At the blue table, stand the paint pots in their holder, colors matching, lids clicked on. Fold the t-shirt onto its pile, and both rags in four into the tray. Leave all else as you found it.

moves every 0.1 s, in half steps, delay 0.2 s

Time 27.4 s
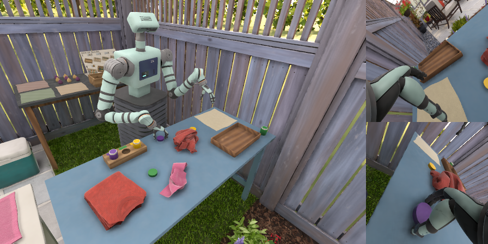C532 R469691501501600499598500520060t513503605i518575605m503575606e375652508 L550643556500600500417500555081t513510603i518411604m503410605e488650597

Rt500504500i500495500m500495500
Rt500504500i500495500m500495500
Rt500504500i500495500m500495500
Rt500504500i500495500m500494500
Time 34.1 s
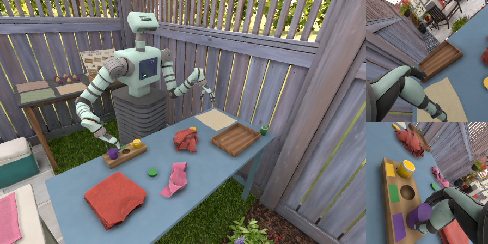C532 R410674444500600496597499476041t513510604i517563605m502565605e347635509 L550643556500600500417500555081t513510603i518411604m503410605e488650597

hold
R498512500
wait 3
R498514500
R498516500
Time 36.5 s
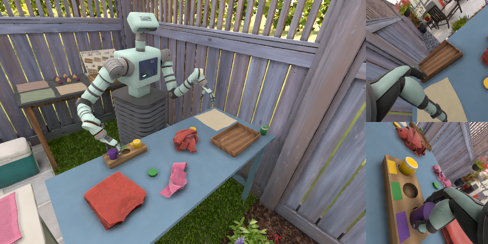C532 R410678444499600497597500476042t515510604i517563605m502567605e348637510 L550643556500600500417500555081t513510603i518411604m503410605e488650597

R500494502t499493500i500512500m501508500
Rt499496500i500507500
hold
hold
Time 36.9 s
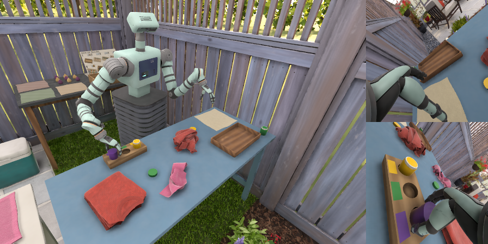C532 R410678444499600497597500476060t514503604i517575605m503575605e348637509 L550643556500600500417500555081t513510603i518411604m503410605e488650597

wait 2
R499494504
hold
R500494502
R500494502
R501494504
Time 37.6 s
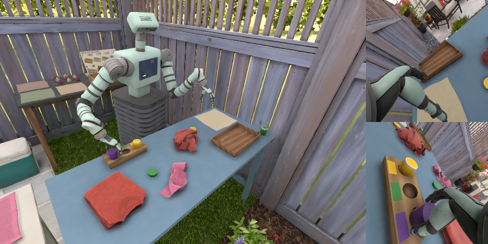C532 R410677444499600496597500476062t513502604i518577605m503576605e348637510 L550643556500600500417500555081t513510603i518411604m503410605e488650597

hold
hold
hold
R498494502500502498500
R498492500
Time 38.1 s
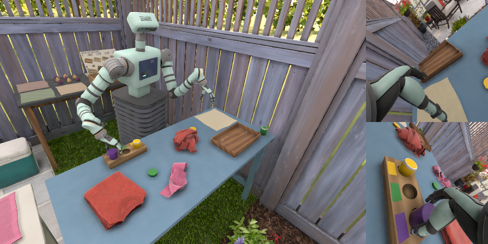C532 R410677444499600496597500476062t513502604i518577605m503576605e348636509 L550643556500600500417500555081t513510603i518411604m503410605e488650597

R498490500502500500500
R498486500504498499500
R496486499504500499500
R496486499502500500500
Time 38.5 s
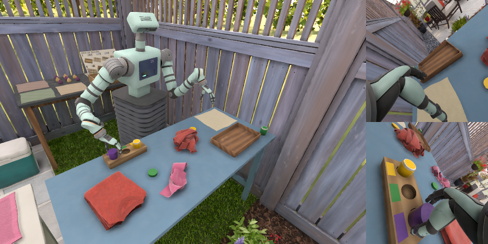C532 R410676444500600498597499476062t513502604i518577605m503576605e347636509 L550643556500600500417500555081t513510603i518411604m503410605e488650597

R498488500502500500500
R498492502502500500500
R498494502
hold
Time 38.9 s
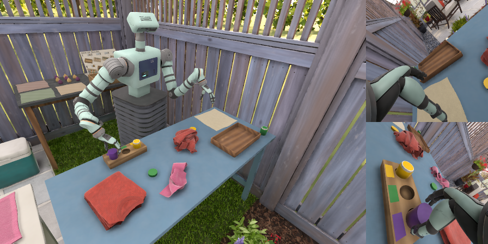C532 R409674443500600500597499476062t513502604i518577605m503576605e346634507 L550643556500600500417500555081t513510603i518411604m503410605e488650597

hold
Rt500505500i500495500m500497500
Rt500507500i500493500m500495500
Ri500493500
Rt499506500i500494500m500495500
Rt499505500i500494500m500495500
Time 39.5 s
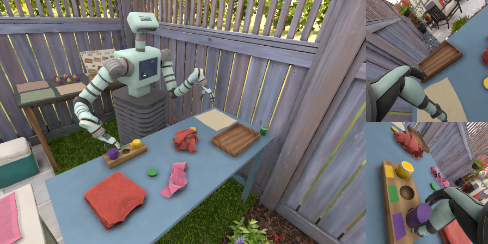C532 R409673443501600500597499476056t513505604i517573605m503574605e346634507 L550643556500600500417500555081t513510603i518411604m503410605e488650597

Rt500505500m500495500
Rt500501500i500499500m500500501
Rt500505500i500498500
Rt500509500i500495500m500499500
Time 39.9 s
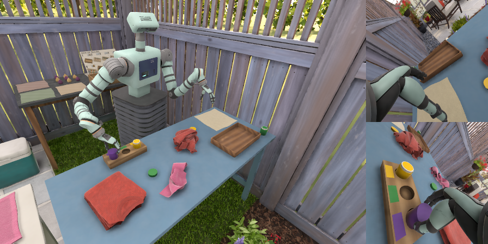C532 R409673443501600500597499476046t513510604i518567605m503569605e346634507 L550643556500600500417500555081t513510603i518411604m503410605e488650597

hold
Ri500494500m501496499
Rt500508499
Ri500494499
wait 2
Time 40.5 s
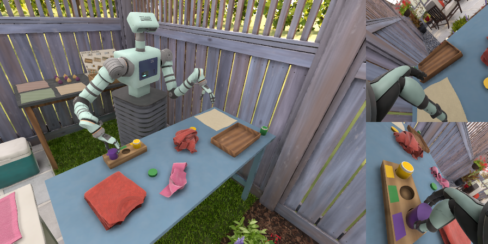C532 R409673443501600500597499476044t513511605i518567605m503570605e346634507 L550643556500600500417500555081t513510603i518411604m503410605e488650597

hold
R500494502
R500492502
R498490502
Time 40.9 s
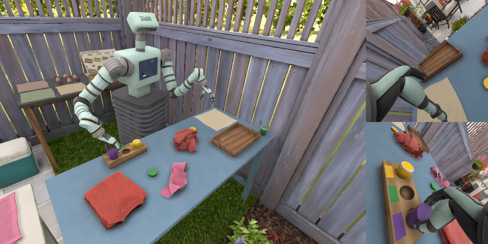C532 R409673443501600500597499476044t513511604i518567605m504570605e346634507 L550643556500600500417500555081t513510603i518411604m503410605e488650597

R498488502e502502502
R500488502
hold
R498492502
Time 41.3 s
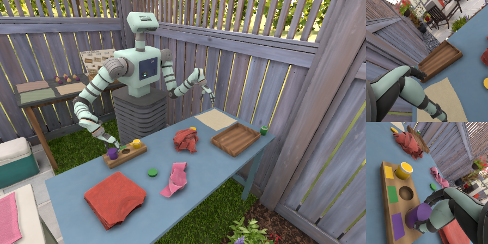C532 R409672443501600500597499476044t513511604i518566605m504570605e346634507 L550643555500600500417500555081t513510603i518411604m503410605e488650597

Rt502509499i499495500m500497500
hold
hold
hold
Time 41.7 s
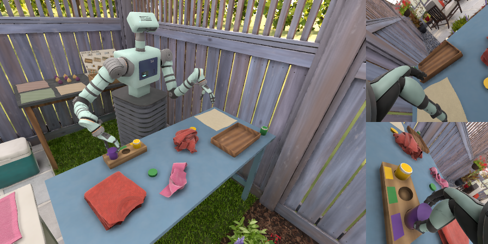C532 R409671443501600500597499476044t513511604i518567605m504570605e346633507 L550643556500600500417500555081t513510603i518411604m503410605e488650597

hold
R501498504
hold
R500500502t499508499i499494499
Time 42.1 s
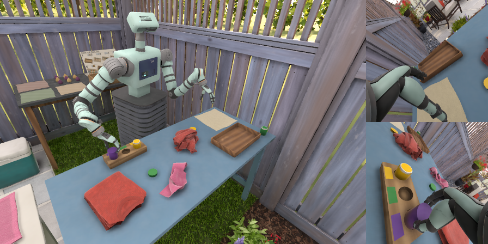C532 R409671443501600500597499476044t514511604i518567605m504570605e346633507 L550643556500600500417500555081t513510603i518411604m503410605e488650597

R500502502
R499502504
R499502504
hold
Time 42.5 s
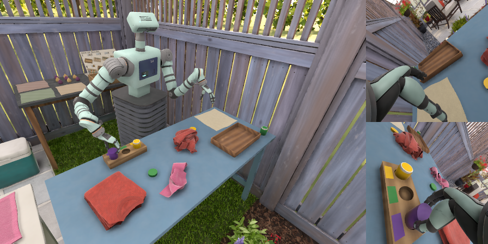C532 R410672443501600500597499476044t513511604i517567605m503570605e346634507 L550643556500600500417500555081t513510603i518411604m503410605e488650597

R500500502
hold
hold
hold
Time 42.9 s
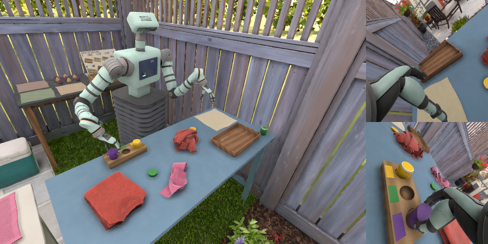C532 R409673443501600500597499476044t513511604i517567605m503569605e347634507 L550643556500600500417500555081t513510603i518411604m503410605e488650597

Rt500504500i500497500m500498500
Rt501500500i500499500m500499500
Rt500499500i500501500m500501500
Rt500498500i500502500m500502500
Rt500498500i500503500m500503500
Rt500497500i500503500m500504500
Rt500492500i500508500m500508500
Rt500493500m500505500
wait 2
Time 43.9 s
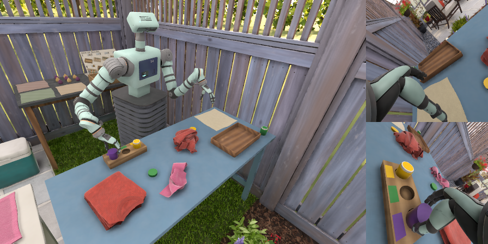C532 R409673444501600500597499476058t513504605i518573605m503576606e347634507 L550643556500600500417500555081t513510603i518411604m503410605e488650597

Ri500501500
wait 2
R500488502t500498500i500503500m500503500
R501476504
R503458504
R509448507500498500500t500499500
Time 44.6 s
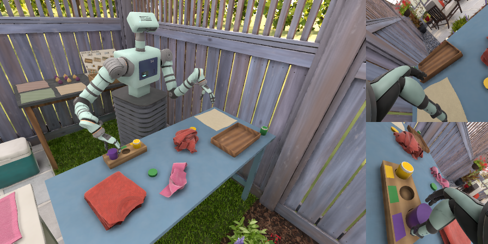C532 R410673443501600500597499476064t513501604i518577605m503578606e346634507 L550643556500600500417500555081t513510603i518411604m503410605e488650597

R536454520500496500500
R565468536500496500500e512502478
R583482545500496500500e527516477
R591492547500496500500e534522474
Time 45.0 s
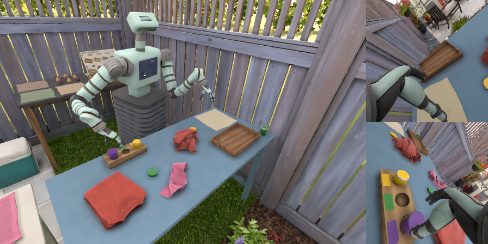C532 R413664445500600500597500477068t513499604i518580605m503580606e344630503 L550643556500600500417500555081t513510603i518411604m503410605e488650597

R593496547500494500500e542524471
R591496547e548526470
R592494549500496498500e554526471
R592496549500494498500e562528471
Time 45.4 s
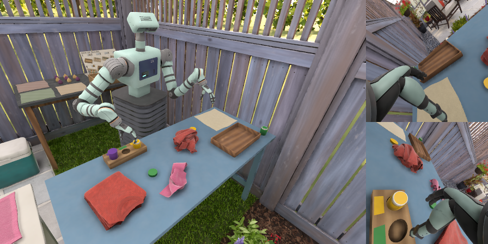C532 R433662455499600500598501480069t513499604i518580605m503580606e351634497 L551643556500600500417500555081t513510603i518411604m503410605e488650597

R590496550500494498500e568528472
R588496554e571528478
R583496561e573530488
R578496566502502500500e575532500
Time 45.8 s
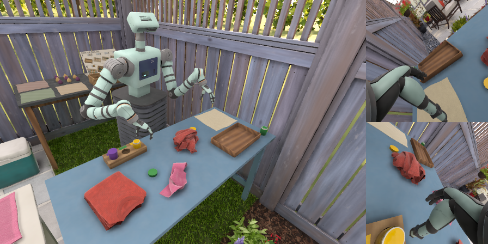C532 R453662465500600499599500484069t513499604i518580605m503580606e364640491 L550643556500600500417500555081t513510603i518411604m503410605e488650597

R575496573502504500500e577532509
R572496575500506498500e578532517
R570498575500506498500e579530523
R572498575500504500500e582528529
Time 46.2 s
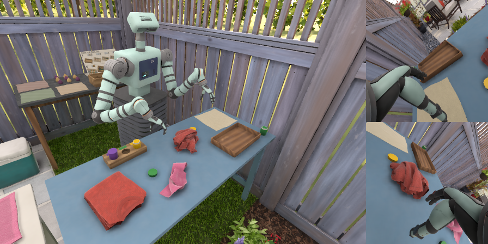C532 R471662479499600500598501482069t513499604i518580605m503580606e381646490 L550643555500600500417500555081t513510603i518411604m503410605e488650597

R572496575500504500500
R570496575500506498500
R570498575500506498500
R570498577500504500500
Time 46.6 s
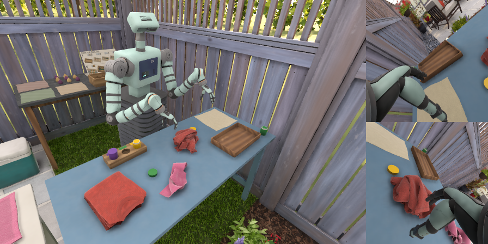C532 R487662495499600500598500478069t513499604i518580605m503580606e399652496 L551643556500600500417500555081t513510603i518411604m503410605e488650597

R572498577502504500500e579492513
R572496575502506498500e578476483
R569498574500506498500e583464474
R569500574500506500500e588458479
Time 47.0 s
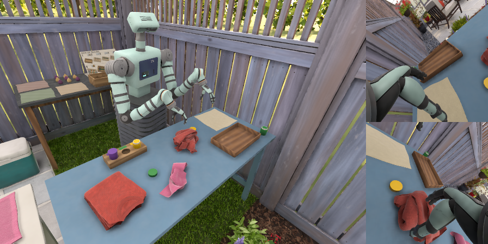C532 R503662512499600500597501474069t513499604i518580605m503580606e417653503 L551643556500600500417500555081t513510603i518411604m503410605e488650597

R569502574502506500500e589452485
R564508568502504498500e582450492
R546528547502502498500e553466499
R526546522502502500500e521488503
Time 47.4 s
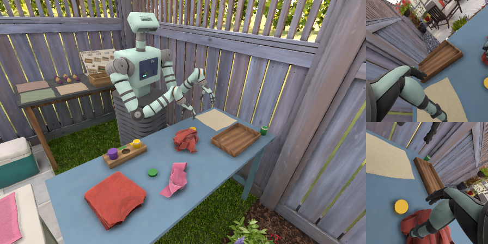C532 R519663528499600499595500469069t513499604i518580605m503580606e436644500 L551643556500600500417500555081t513510603i518411604m503410605e488650597

R511554504e502500500
R503556495e493502495
R501558494
R501556494
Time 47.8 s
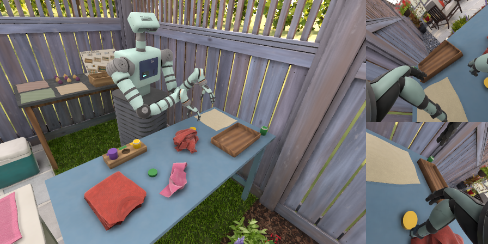C532 R526672534500600499595500468069t513499604i518580605m503580606e443640500 L551643556500600500417500555081t513510603i518411604m503410605e488650597

R501554494
R499550496
R500538498
R500522498
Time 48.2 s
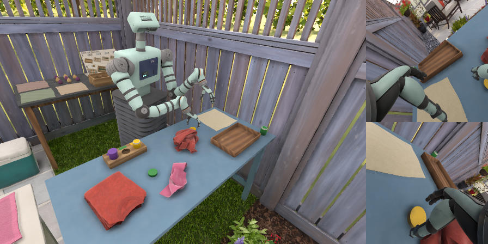C532 R527685533500600500595500468069t513499604i518580605m503580606e442641500 L551643556500600500417500555081t513510603i518411604m503410605e488650597

R498508498
hold
hold
hold
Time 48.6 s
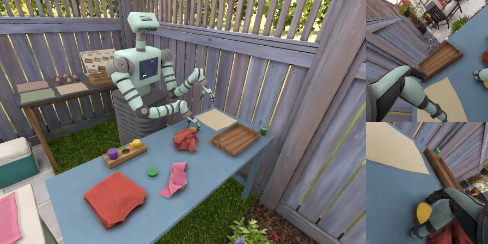C532 R527691533500600500595500468069t513499604i518580605m503580606e441642501 L551643556500600500417500555081t513510603i518411604m503410605e488650597

hold
hold
hold
R498498498
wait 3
Rt500505500i500495500m500496500
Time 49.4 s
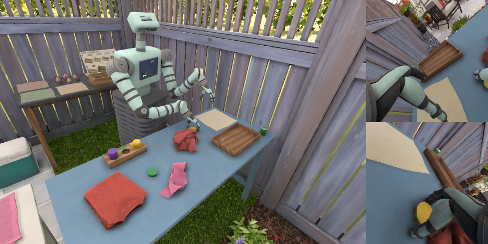C532 R527691532500600500595500468069t513499604i518580605m503580606e441642501 L551643556500600500417500555081t513510603i518411604m503410605e488650597

hold
Rt500505500i500495500m500496500
Rt500505500i500495500m500495500
Rt500505500i500494500m500495500
Rt500505500i500495500m500495500
Rt500505500i500495500m500495500
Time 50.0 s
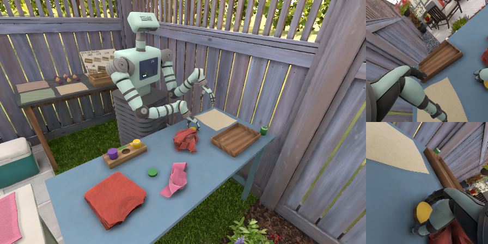C532 R527691532500600500595500468058t513504604i518574605m503575606e441642501 L551643556500600500417500555081t513510603i518411604m503410605e488650597

Rt500505500i500495500m500495500
Rt500505500i500495500m500495500
Rt499500500i500499500m500499500
Rt500506500i500497500m500499499
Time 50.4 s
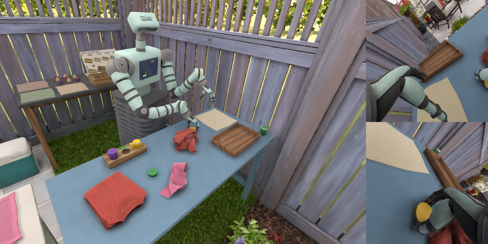C532 R527691532500600500595500468047t513509604i518568605m503569606e441642501 L551643556500600500417500555081t513510603i518411604m503410605e488650597

Rt500512499i500494499m500497499
Rt501516498i500492499m500496499
Rt501514498m500495499
Rt501515498i500490499m500494499
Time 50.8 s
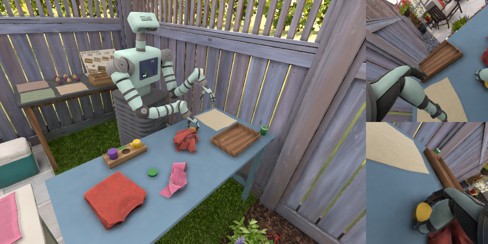C532 R527691532500600500595500468045t513510605i518567605m503569605e441642501 L551643556500600500417500555081t513510603i518411604m503410605e488650597

hold
hold
R496486503
R496472503
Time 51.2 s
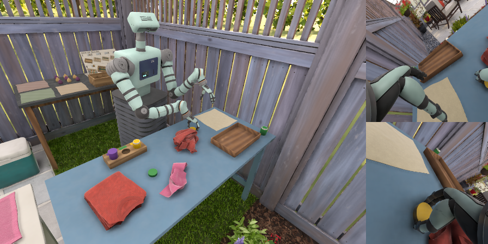C532 R527691532500600500595500468044t513511604i518567605m503568605e441642501 L551643556500600500417500555081t513510603i518411604m503410605e488650597

R497452505e505494491
R495434507e507492491
R493424507e507492495
R491422506
